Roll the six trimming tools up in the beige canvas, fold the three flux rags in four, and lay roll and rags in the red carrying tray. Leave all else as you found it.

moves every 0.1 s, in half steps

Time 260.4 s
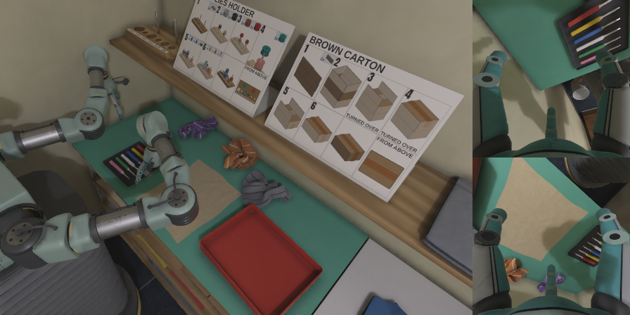C546 R446714432500600500423500564142t500418647i571541647m429541647e473668369 L376708522500600500576500435142t500582647i571459647m429459647e382679459

R498498500 L496498499
hold
L494498501 B500499500
L491498502 B501498500
L489498502 B501497499
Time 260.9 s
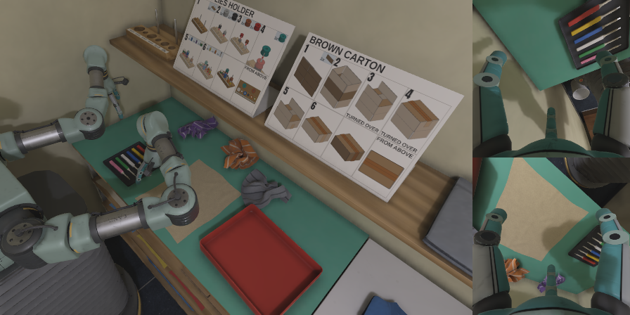C546 R447714432500600500423500564142t500418647i571541647m429541647e474668369 L376708522500600500576500435142t500582647i571459647m429459647e383679459

L487498503 B501495499
L483498505 B501494499
R496496497 L479496504 B502493499
L476498505 B503493498
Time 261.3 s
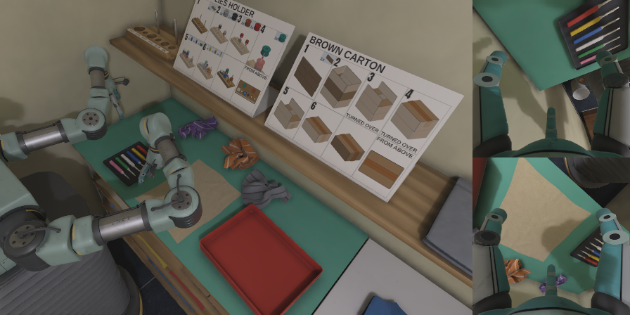C546 R449714430500600500424500565142t500418647i571541647m429541647e476668367 L376708522500600500576500435142t500582647i571459647m429459647e384679459

L474498509500498500500 B503492498
L471498510 B503491498
L467498511 B503490498
L465496511 B503489498
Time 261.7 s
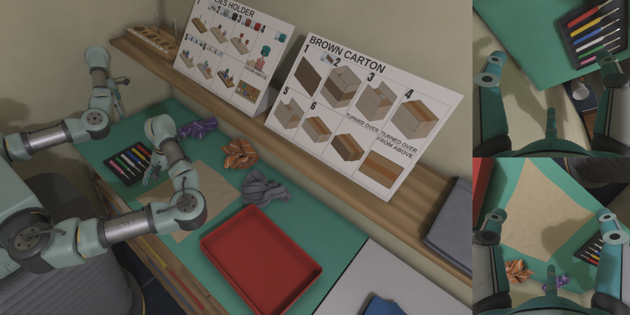C546 R453714428500600500424500565142t500418647i571541647m429541647e479668365 L377708522500600500576500435142t500582647i571459647m429459647e387679459

L463498513 B503488497
L461498512500498500500 B503487497
L458498514 B504486497
L456498515 B504486497
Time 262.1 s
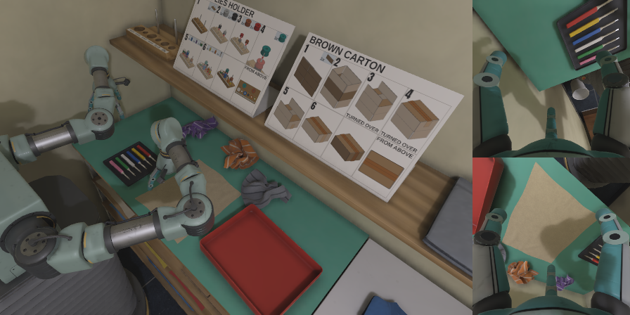C546 R459714425500600500425500566142t500418647i571541647m429541647e484668361 L377708521500600500576500435142t500582647i571459647m429459647e391680460

L454498517500498500500 B504486497
L452498516 B504485497
L450496516 B505484497
L450496516500498500500 B505484497
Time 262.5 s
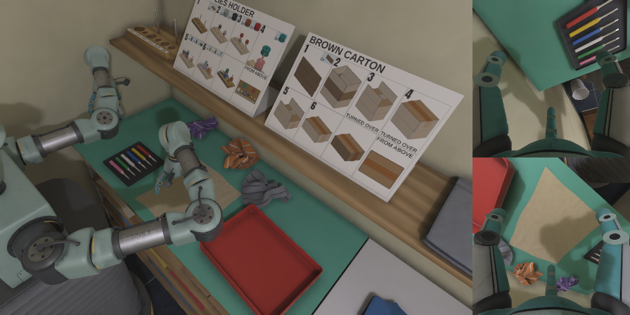C546 R466714421500600500425500566142t500418647i571541647m429541647e490668357 L377708521500600500576500435142t500582647i571459647m429459647e395680461

L451496518 B505484497
L449498520 B504483496
L447498520500498500500 B505483496
L445498517 B505483496
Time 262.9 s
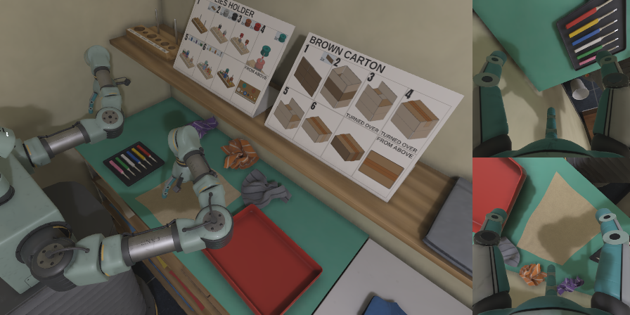C546 R473714416500600500426500567142t500418647i571541647m429541647e497668353 L378708521500600500576500435142t500582647i571459647m429459647e399680462

L447498518 B505483497
L447498520500498500500 B504483497
L447498518 B505484497
L447498518 B505484496
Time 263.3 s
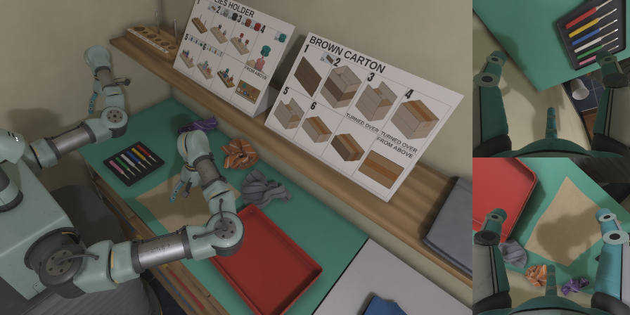C546 R480714412500600500427500568142t500418647i571541647m429541647e504668348 L377708521500600500576500435142t500582647i571459647m429459647e402680463

L447498518502498500500 B505483496
L449498518 B504483497
L452496516 B504484497
L452496516500498500500 B504485497
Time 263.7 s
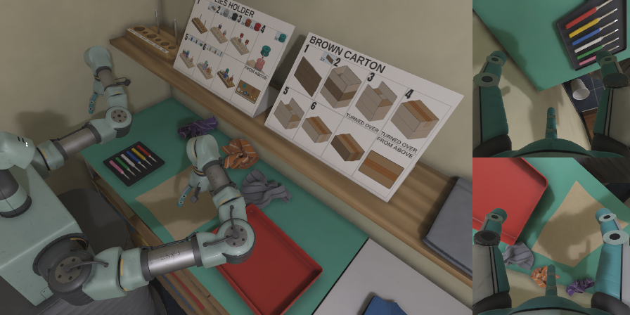C546 R487714408500600500427500569142t500418647i571541647m429541647e510668343 L378708521499600500576501435142t500582647i571459647m429459647e405680464

L452498516e465504530 B505486497
L454498517e466508528 B504486497
L456500515500498500500 B504486497
L458498514 B504487497
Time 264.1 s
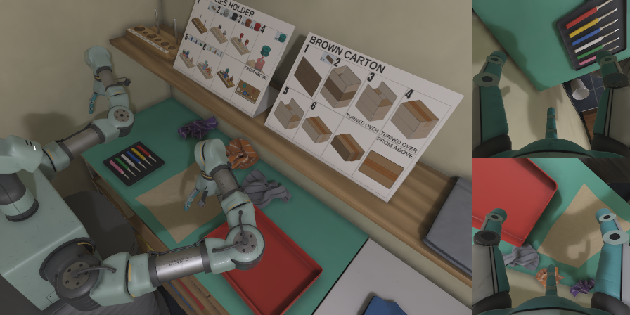C546 R493714404500600500428500569142t500418647i571541647m429541647e515668339 L378709521500600500576500435142t500582647i571459647m429459647e406680466

L461496510 B504488497
L463496513 B503489498
L465498511 B503489498
L467498511500498500500 B503490498
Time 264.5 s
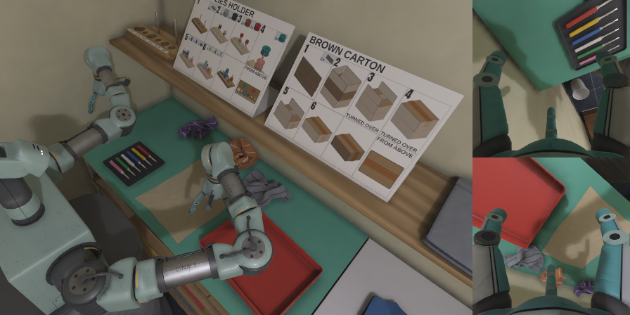C546 R498714401500600500428500570142t500418647i571541647m429541647e520668336 L377708521500600500576500435142t500582647i571459647m429459647e407680466

L472498508 B502491498
L476496507 B502493498
L476496505 B502494499
L480498506 B502494499
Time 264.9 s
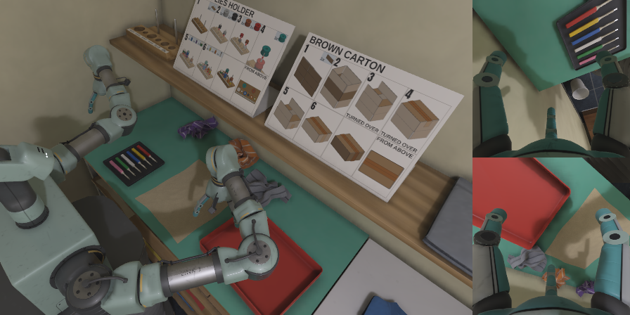C546 R501714399500600500429500570142t500418647i571541647m429541647e523668334 L377708521499600500576500435142t500582647i571459647m429459647e408680467

L482498507 B501495499
L487498503 B501496499
hold
L492498500 B501499500
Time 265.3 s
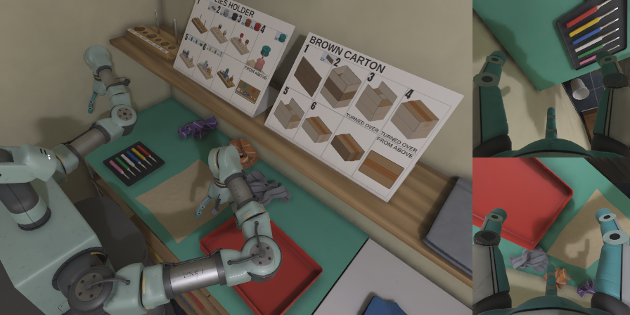C546 R502714398500600500429500570142t500418647i571541647m429541647e524668332 L377708522499600500576500435142t500582647i571459647m429459647e408680467

hold
hold
hold
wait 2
L498496498
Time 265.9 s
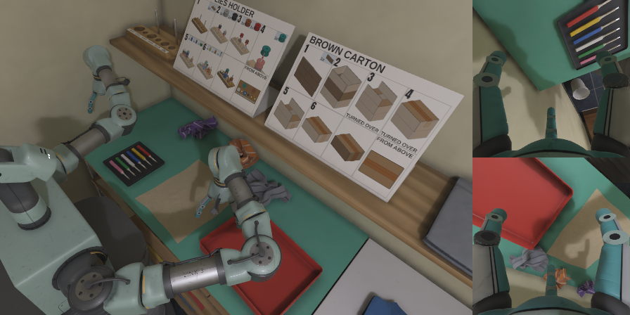C546 R502714398500600500429500570142t500418647i571541647m429541647e525668332 L377708522499600500576500435142t500582647i571459647m429459647e408680467

L496490499504500503500
L490480500507502506500
L484468501510502510500
L477456501514504513500
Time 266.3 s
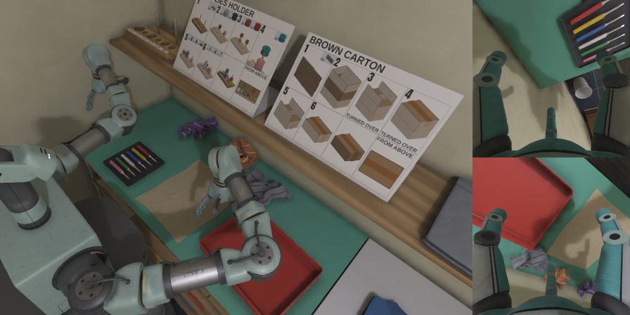C546 R502714398500600500429500570142t500418647i571541647m429541647e525668333 L375706522496600504575505434142t500582647i571459647m429459647e408680467

L473442503519506518500
L469428502522508523500
L467414499527508528500
L470402496530510533500
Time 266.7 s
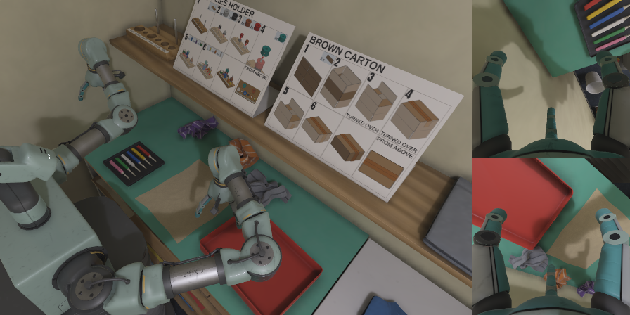C546 R502714398500600500429500570142t500418647i571541647m429541647e525668333 L370694524484597517571523433142t500582647i571459647m429459647e408680467

L473390492533512536500
L481380486535514540500
L488370479536516544500
L500364471537516549500
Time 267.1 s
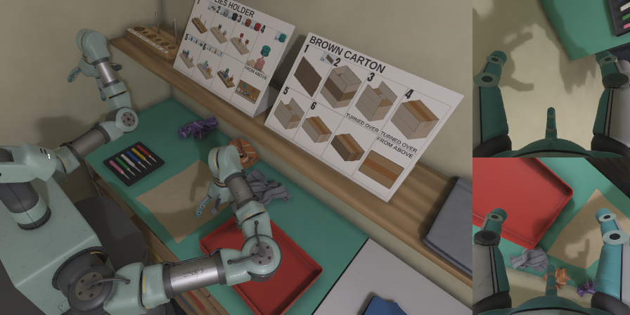C546 R502714398500600500429500570142t500418647i571541647m429541647e525668333 L366675522465586537557551436142t500582647i571459647m429459647e408681467

L512360464538518551500
L524360456540520555500
L536362446539522557500e509508494
L548368438539522559500
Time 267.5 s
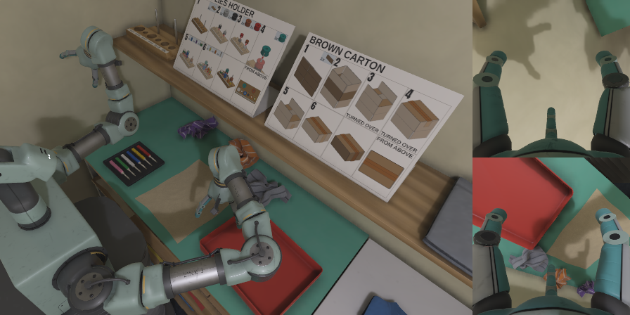C546 R502714398500600500429500570142t500418647i571541647m429541647e525668333 L370651516448562559530578445142t500582647i571459647m429459647e408682467

L560376429536520561500
L569386423536520561500
L578400420534520562500
L583414417532520560500
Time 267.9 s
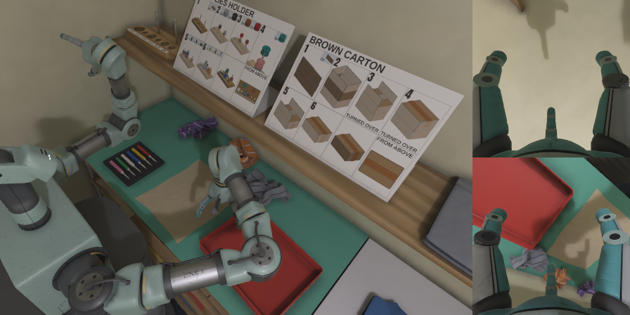C546 R502714398500600500429500570142t500418647i571541647m429541647e525668333 L381632504440528575495592461142t500582647i571459647m429459647e409684466

L585428416530518559500
L585440418527516557500
L582454419525516554500
L577466424522514550500
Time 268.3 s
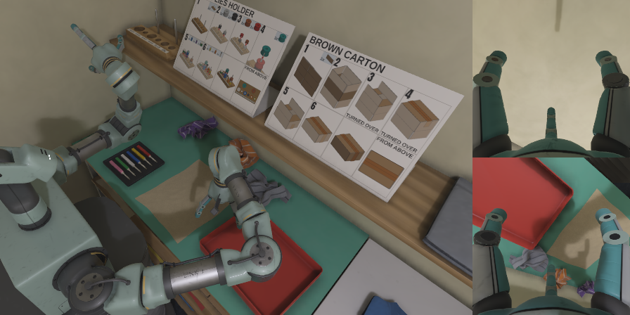C546 R502714398500600500429500570142t500418647i571541647m429541647e525668333 L395622491444497583462590478142t500582647i571459647m429459647e410686466

L570476429521512545500e506520493
L562482437519510539500
L552488446517510534500
L542494454513508527500
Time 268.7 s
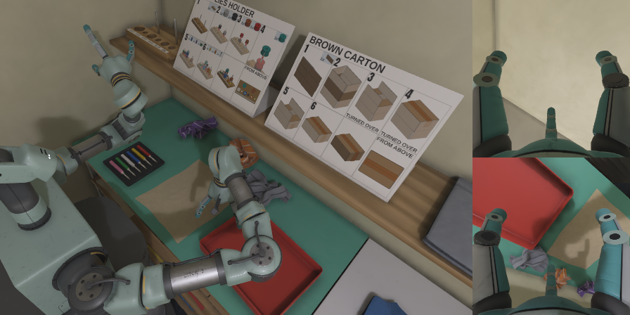C546 R502714398500600500429500570142t500418647i571541647m429541647e525668333 L406619481452476584442581490142t500582647i571459647m429459647e411688465

L532496464510506522500
L522498474507504516500
hold
hold
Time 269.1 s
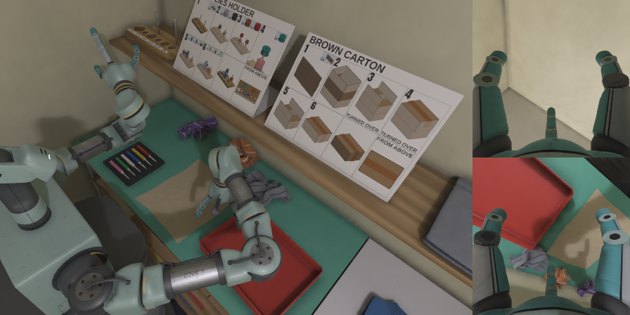C546 R502714398500600500429500570142t500418647i571541647m429541647e525668333 L410619477456469584435576494142t500582647i571459647m429459647e411690464

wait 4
L495496497
L495494497
hold
hold
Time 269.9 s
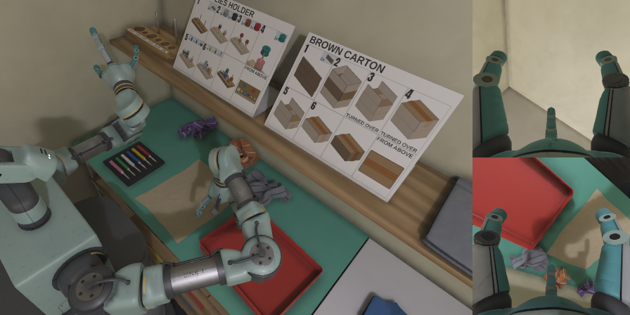C546 R502714398500600500429500570142t500418647i571541647m429541647e525668333 L410618477456469584435576494142t500582647i571459647m429459647e411689464

hold
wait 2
L498496502502500500500
L499492504504502499500
L501488506508504500500
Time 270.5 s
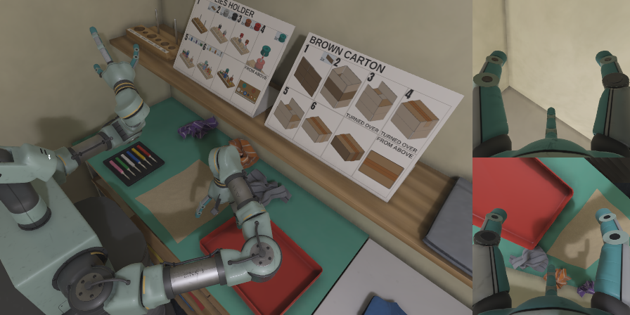C546 R502714398500600500429500570142t500418647i571541647m429541647e525668333 L410618477456468584435576495142t500582647i571459647m429459647e410689465

L503484507512506500500e486504507
L504480509514508501500e481510512
L504476511518508500500e479508512
L506470511522510501500e472506517
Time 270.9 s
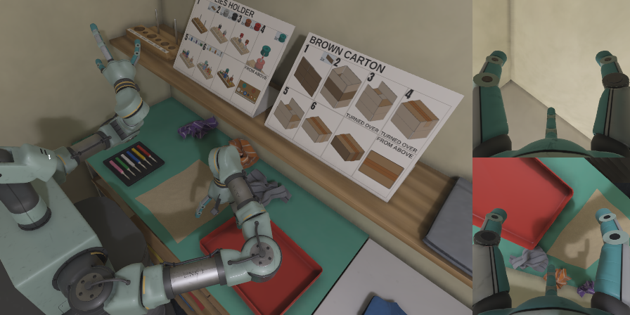C546 R502714398500600500429500570142t500418647i571541647m429541647e525668333 L411614479460461583435576505142t500582647i571459647m429459647e408689466

L508464512526512503500e468504518
L510460510528514504500e463504521
L512456509531514507500e459504522
L513452505533516507500e456506524
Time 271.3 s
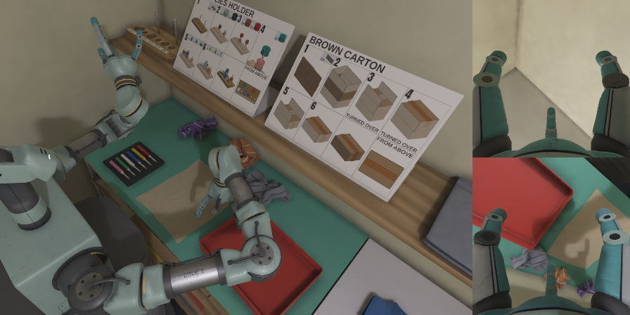C546 R502714398500600500429500570142t500418647i571541647m429541647e525668333 L413608480467447578435573521142t500582647i571459647m429459647e402690470

L516450501537516510500e452502523
L519448496540516513500e448504524
L522446490543516517500e442502525
L524448485545518520500e440506524
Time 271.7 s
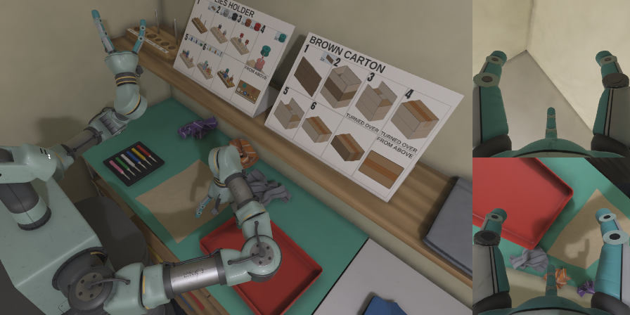C546 R502714398500600500429500570142t500418647i571541647m429541647e525668333 L417599480478429567433561542142t500582647i571459647m429459647e395690473

L527450479546518524500e436502523
L530454472548518526500e436502521
L536458467549518531500e432500521
L541466460550518535500e431500518
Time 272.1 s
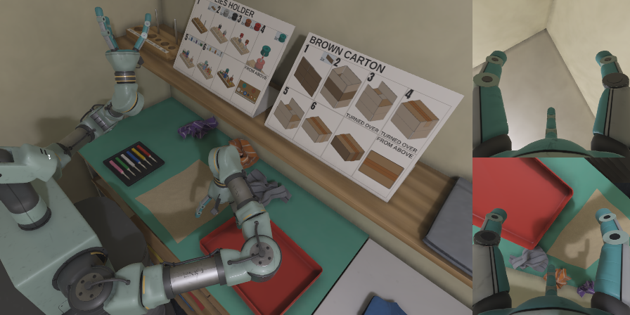C546 R502714398500600500429500570142t500418647i571541647m429541647e525668332 L423591475495412547431537562142t500582647i571459647m429459647e385690477

L546476454549518539500e427498517
L549488451550516543500e421498516
L551502449550516545500e424496513
L555514450547514549500e424494511
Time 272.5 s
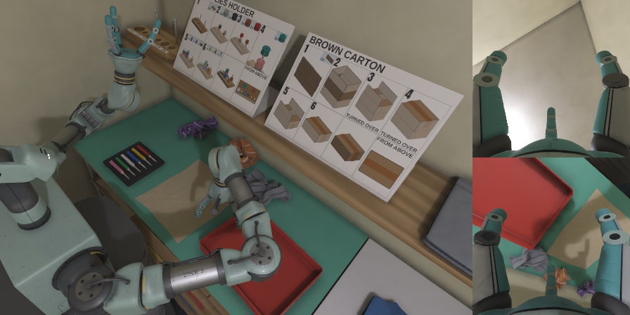C546 R502714398500600500429500570142t500418647i571541647m429541647e525668333 L432590467520404520433502574142t500582647i571459647m429459647e373689480

L557528451544514552500e425496509
L556542455543512556500e427498505
L554556458541512558500
L551570464539510559500
